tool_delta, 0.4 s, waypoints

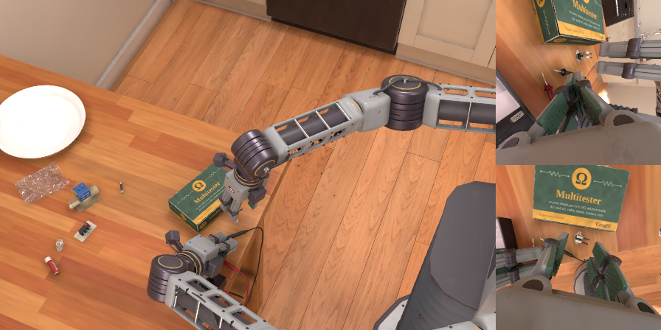R -35 1347 848, -15 98 11, 78 5 62, 46. L -67 1378 765, 45 59 67, 32 -81 50, 0. Camera 1429, -1 82 58, 100 1 0

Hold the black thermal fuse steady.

R500500504501500500500 L500499503500500500500
